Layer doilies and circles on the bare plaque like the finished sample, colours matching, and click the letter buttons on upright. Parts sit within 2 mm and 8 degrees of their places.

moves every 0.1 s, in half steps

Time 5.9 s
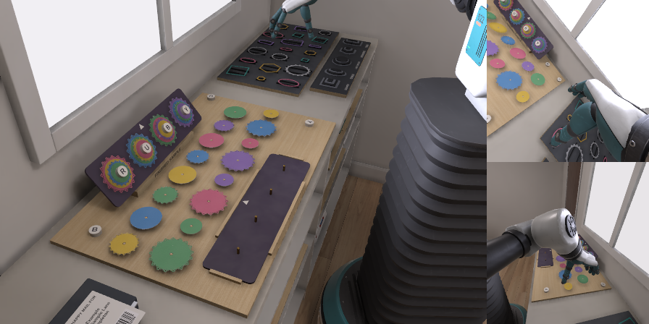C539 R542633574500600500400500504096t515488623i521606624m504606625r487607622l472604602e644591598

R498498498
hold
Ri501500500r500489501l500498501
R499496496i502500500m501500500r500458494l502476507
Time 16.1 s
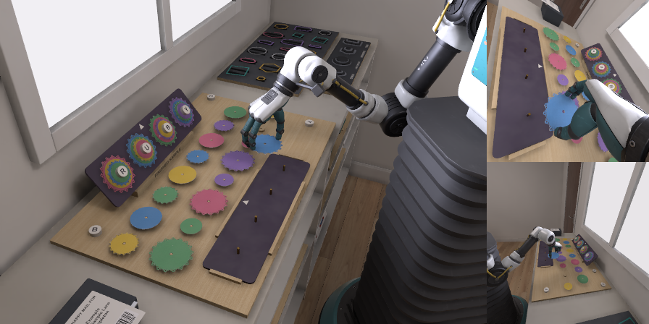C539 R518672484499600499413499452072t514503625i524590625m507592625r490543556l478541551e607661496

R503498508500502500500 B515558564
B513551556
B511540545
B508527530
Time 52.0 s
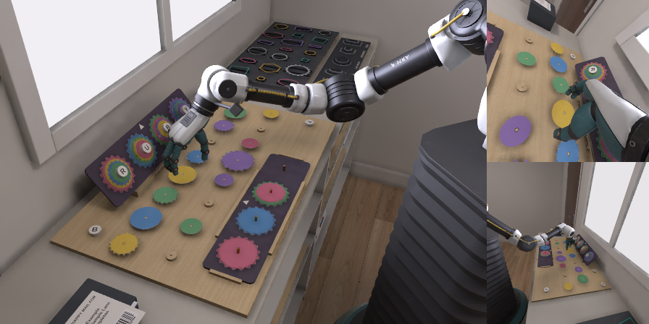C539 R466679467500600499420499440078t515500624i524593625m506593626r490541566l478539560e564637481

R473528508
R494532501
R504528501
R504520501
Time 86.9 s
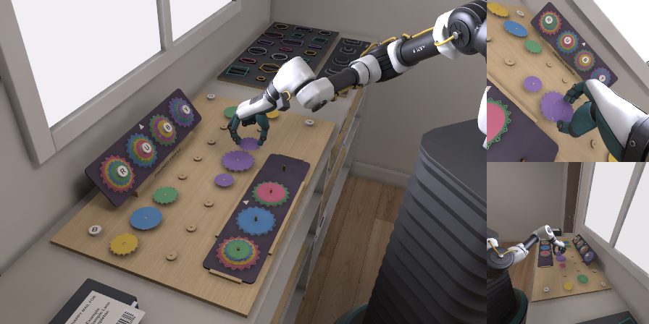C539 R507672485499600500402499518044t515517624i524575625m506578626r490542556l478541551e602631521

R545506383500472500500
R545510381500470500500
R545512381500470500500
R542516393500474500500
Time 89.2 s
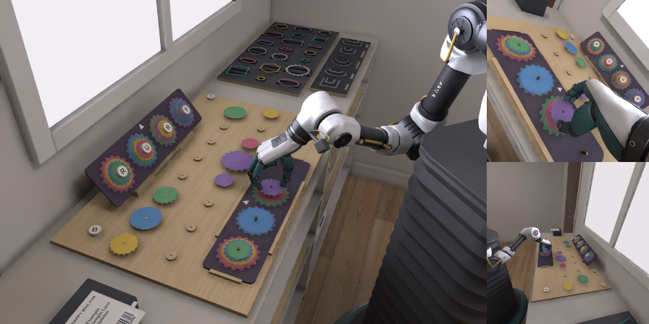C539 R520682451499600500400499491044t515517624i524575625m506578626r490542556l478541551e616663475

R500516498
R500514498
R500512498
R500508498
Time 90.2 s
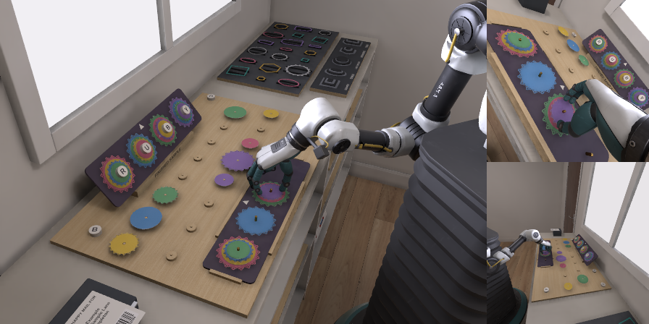C539 R520685451499600500400499491045t515517624i524577625m506578626r490542557l478541552e617663475

Rt500481500i500518500m500517500l501498507
Rt500485499i500512499r500500504
Ri500505499r500500502l500499504
Rr500500502l500500502
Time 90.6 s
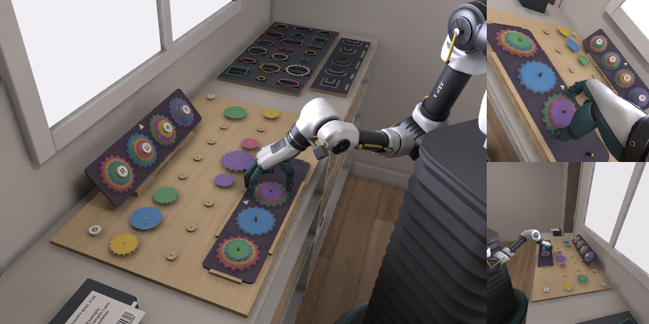C539 R520686451499600500400499491081t515499624i524595625m506595626r490540564l479539559e617663475

Rl500500501
R500492498
R500486498
R500476498
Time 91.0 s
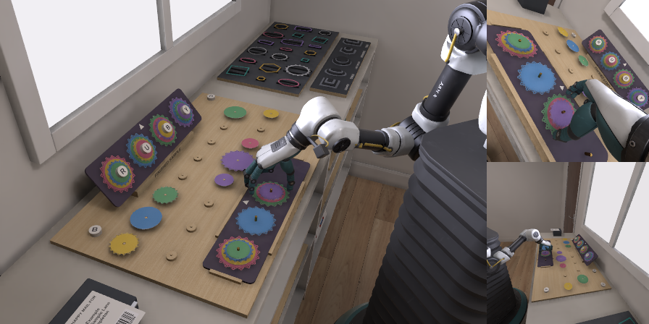C539 R520684451499600500400499491083t515498624i524595625m506595626r490540566l479539560e617663475

R502466498
R492460513500506500500
R479458537500518500500
R458466567500534500500
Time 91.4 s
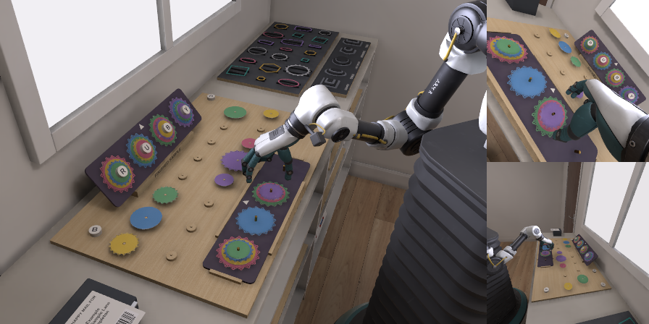C539 R517677455499600500400499499083t515498624i524595625m506595626r490540566l479539560e613662479

R443480591500546500500
R434496606502554500500
R432506611502556500500
R437512598502552500500
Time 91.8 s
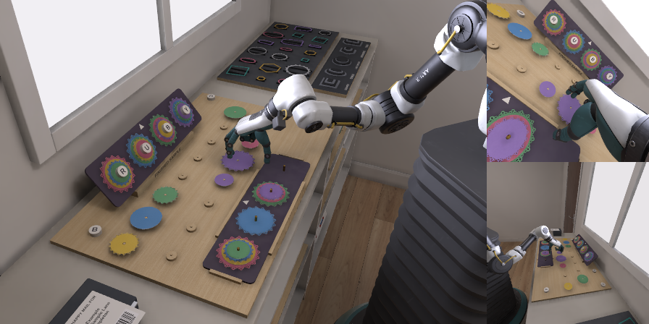C539 R505677475499600500405499533083t515498624i524595625m506595626r490540566l479539560e602654493

R451516578502542502500
R469514550502528502500
R486508524
hold
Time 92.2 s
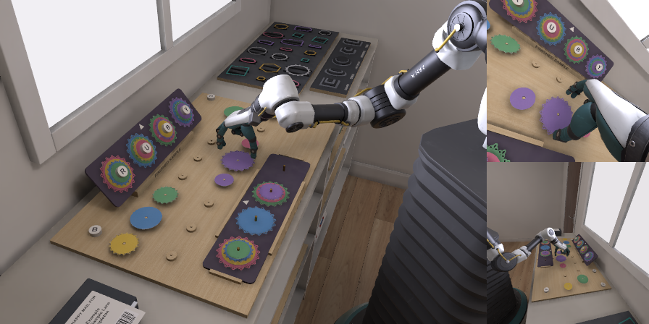C539 R499680485498600501412498548083t515498624i524595625m506595626r490540566l479539560e597652495

R502498498500500500500
hold
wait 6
R502512498
R502526498
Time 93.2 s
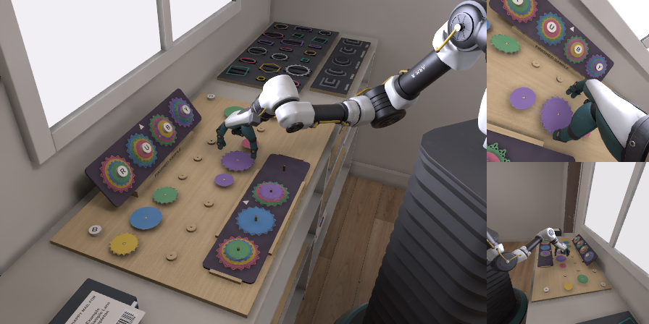C539 R499680485498600501412498548083t515498624i524595625m506595625r490540566l479539560e597652495

R502532498
R502526498
R502516498
R500508498
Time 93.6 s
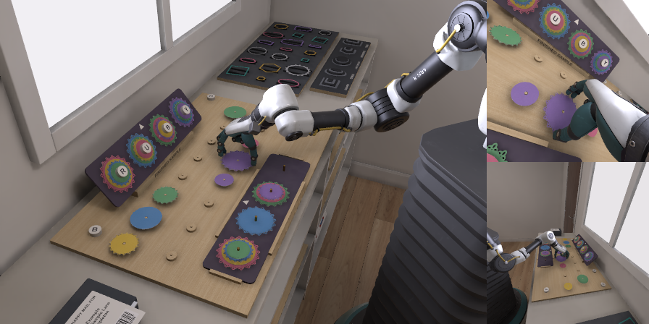C539 R500686485499600501412499548083t515498624i524595625m506595626r490540566l479539560e599653493

hold
Rt500501500
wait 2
Rt500512500i500489500m500489500
Rt500508501i500496501m500497500l500500499
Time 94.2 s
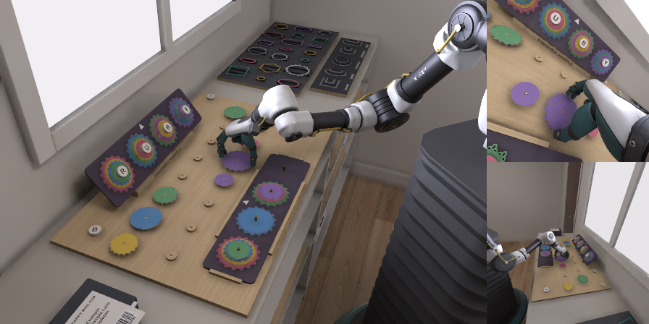C539 R499686485498600501412498548073t515502624i524590625m506591626r490540566l478539560e599653493

Rt500510501i500496501m500496500r500500498l500500498
R502500498t500510500i500497500m500496499r500500497l501500497
Rt500510500r500500497
Rt500511500i500496500m500494500r500500497l501501497
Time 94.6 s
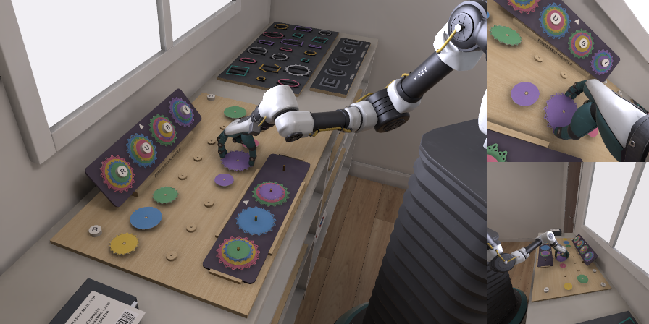C539 R499686484498600500412498548072t515504624i524590626m506592625r490540563l479539557e599653493

R502498500t501512500i499495500m500493500r500500497
R502496500t501514500i499494500l500500498
Rt501515500m500492499r500501498l500500498
hold
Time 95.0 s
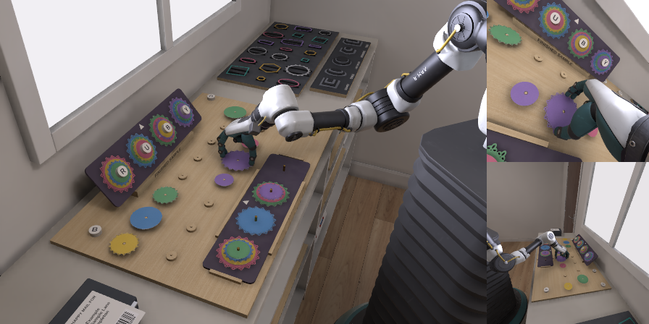C539 R499686485499600501412499548072t515504625i524589625m506592625r490541560l479540554e599653493

Rt501518499i499492500m500491499r500501498l500501498
hold
Rr500501498l500501498
R500494498
R500488498
R500480498r500501499l500501499
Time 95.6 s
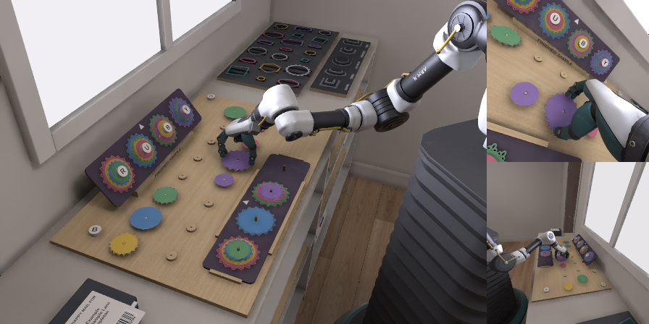C539 R499686485499600501412498548072t515504624i524589625m506592625r490542557l478541551e599653494

R500472498
R505464497
R525456492500508498500
R551452483500520498500
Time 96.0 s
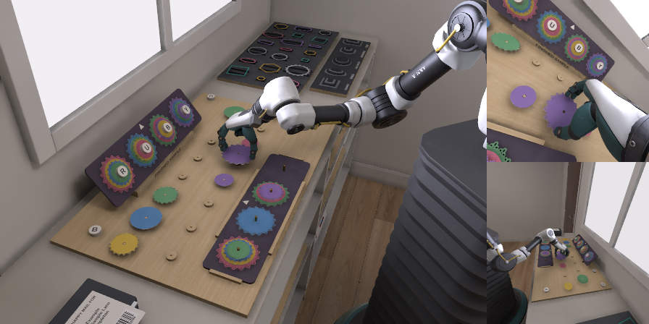C539 R501680484499600501413499549072t515504624i524589625m506592625r490543556l478542551e598652496

R578462475500530498500
R595478469500538500500
R606494467500542500500
R606504467500542498500
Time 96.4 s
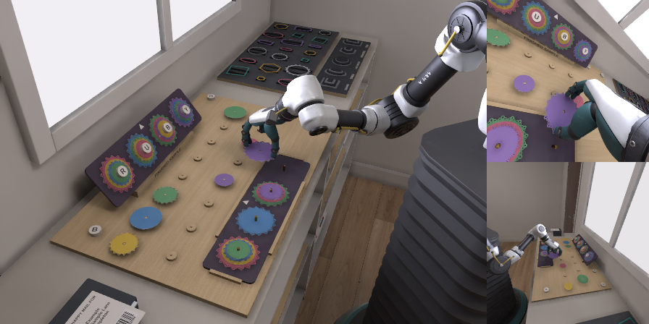C539 R517675479499600501426499567072t515504624i524589625m506592625r490543556l478542551e606657489

R589510472500534498500
R566512477500526498500
R536508487500516498500
hold
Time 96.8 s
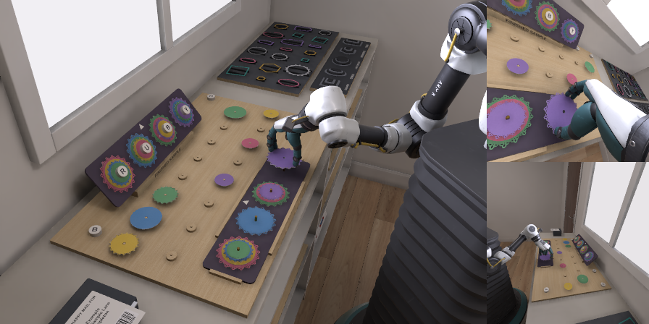C539 R530677475499600501439499579072t515504624i524589625m506592625r490543556l478542551e616663477

hold
R500498498
hold
R501502496
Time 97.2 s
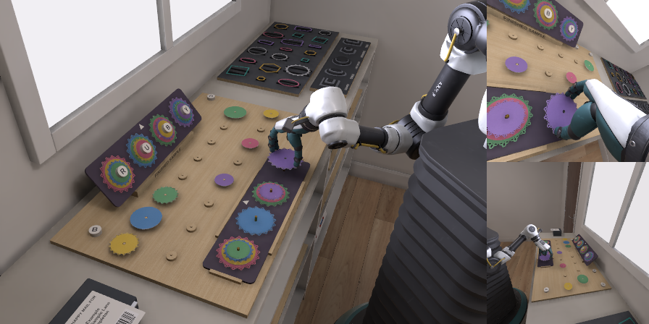C539 R531677475500600501440499580072t515504624i524589625m506592625r490543556l478542551e616663476

R501510496500502500500
R498516498
R498518498502502500500
R498516498
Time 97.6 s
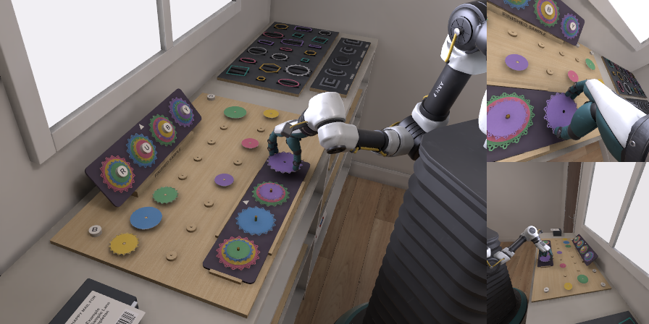C539 R531680475500600501441499581072t515504624i524589625m506592625r490543556l478542551e617663476

R500516498500502500500
R500518498
R502522498
R502522498
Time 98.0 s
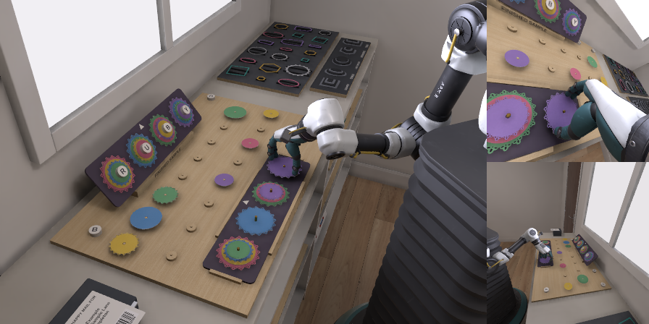C539 R531685475500600501442499581072t515504624i524589625m506592625r490543556l478542551e618663475

R500518498
R500512498
hold
hold
hold
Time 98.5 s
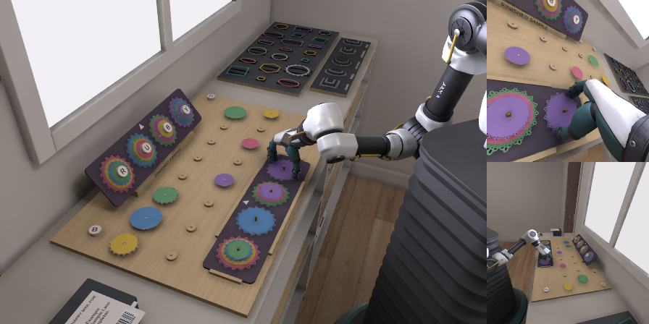C539 R531687475500600501442499581072t515504624i524590625m506592625r490543556l478542551e619663475

Rt501512501i500496501m500494500r500500502l500499501
Rt501502500i500501500m500499500r500497503l501498505
Rt500495500i500505500m500503500r500499505l501497506
Rt500493500i500506500m500504500r500499504l501498506
Rt500493500i500506500
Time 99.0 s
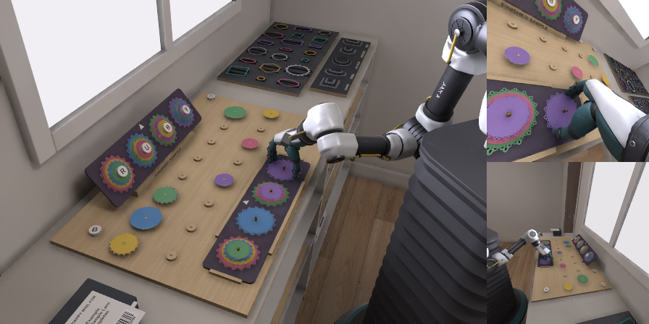C539 R531687475500600501442499581078t515501625i524594626m506594625r490541561l479539557e619663475

Rt500495499i500504499m500502500r500500502
Rr500500502l500500502
Rt501508501i500497500m500496500r500500503l500500501
Ri500496501r500500501l500501499
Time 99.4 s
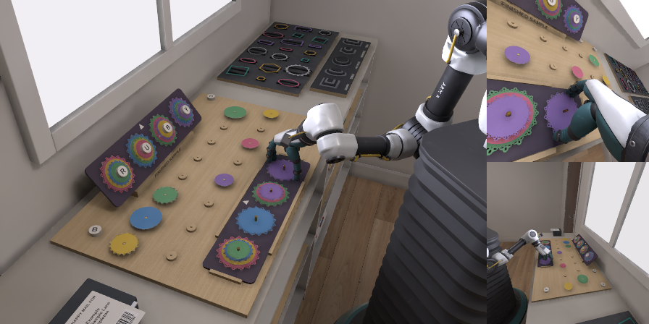C539 R531687475500600501442499581084t515497624i524597625m506596625r490541564l479539559e620663475

R500496498t500509501i500495501m500494500r500500499
R500492498t500508501i500496501m500497500r500500497l501500497
R500486498t500507500i500496500m500496500l501500498
R500472498t500503500i500498500m500497500r500500497l501500498
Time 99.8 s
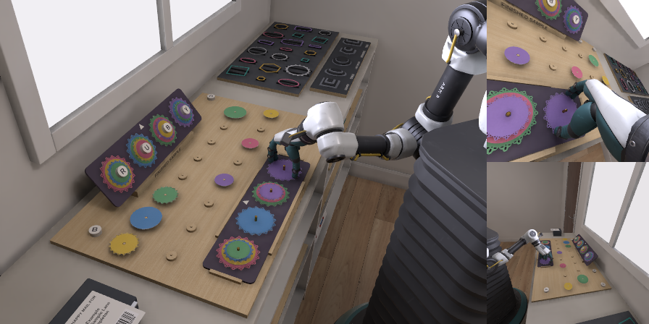C539 R531686475500600501442500581072t515505625i524592626m506592625r490541562l479539556e619663475

R498460502t500501500m500498500r500500497l500500498
R489450523500506500500t500499500i500502500r499501498l500501498
R477446547500512500500t500499500m500499500
R465454578502518500500t500495499i500504499m500504500r500499506l500499505
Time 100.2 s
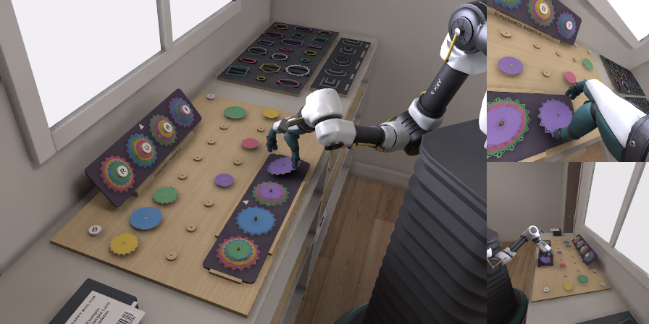C539 R529678479500600500445500583077t514499624i524592626m506591625r490541560l479540554e613661482

R456468599502522500500
R452482608502524500500t500497500i500502500
R452486606500526500500
R452490606500526500500
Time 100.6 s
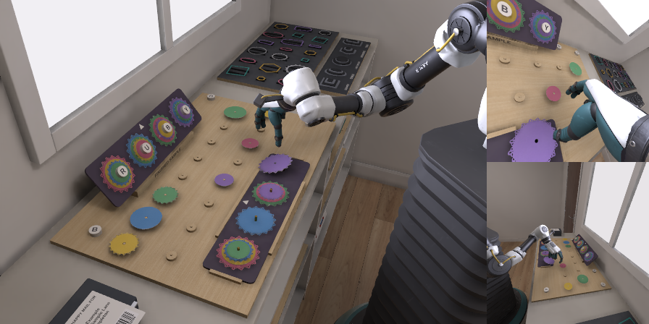C539 R520674499500600501458499591082t515498624i524595625m506595625r490540566l479539559e603646507

R452494606500526500500
R453500604502524500500
R452502606502524502500
R452506606502524502500
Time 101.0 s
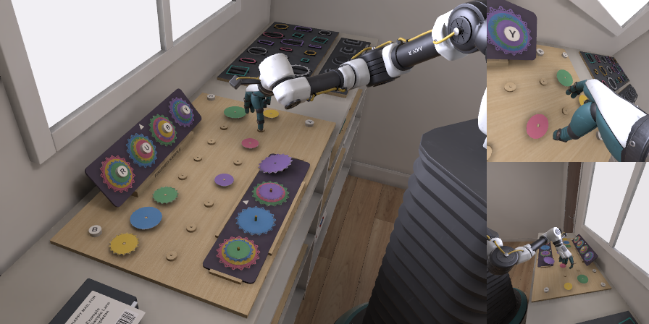C539 R511674520500600501474499596082t515498625i524595626m506595625r490540566l479539559e596632518

R452510606502524500500
R452514606502526500500
R453518604502524500500
R462518585502520502500
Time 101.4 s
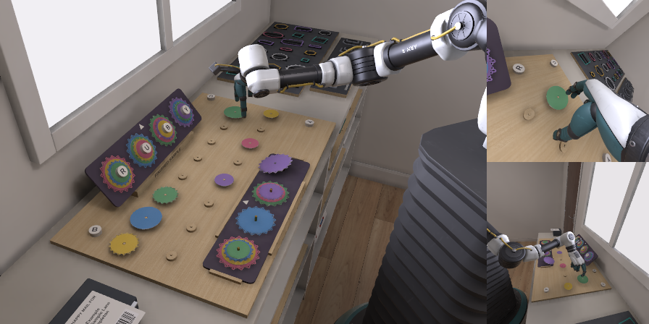C539 R502677541500600501490499600082t515498625i524595626m506595625r490540566l479539559e586632513

R473520561502514500500
R486526530502508500500
R497534510
R500532498
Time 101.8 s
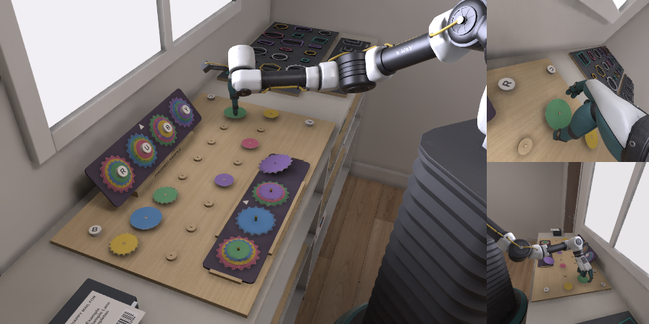C539 R498681550501600501497499600082t515498625i524595626m506595625r490540566l479539559e579633507

R503526496
R503514496
R503508496
hold
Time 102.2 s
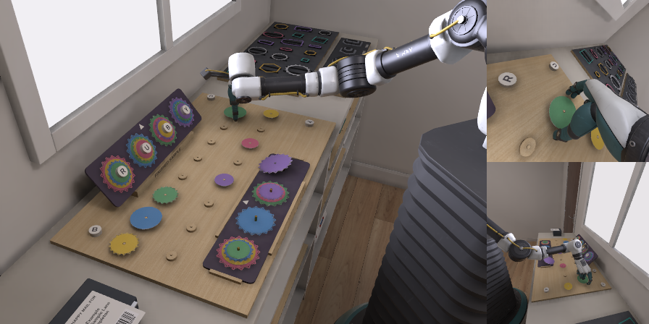C539 R498687550500600501497499600082t515498625i524595626m506595625r490540566l479539559e578635505

hold
R502496498
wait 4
R504494499
hold
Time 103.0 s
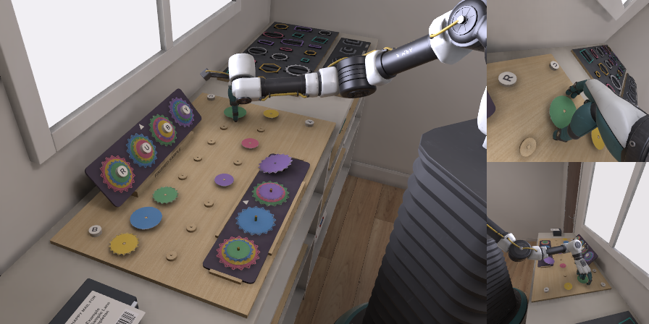C539 R498687550500600501497499600082t515498625i524595626m506595625r490540566l479539559e578635504

hold
hold
Rt500505500i500495500m500494500
Rt500511500i500489500m500488500
Rt500511500i500489500m500488500
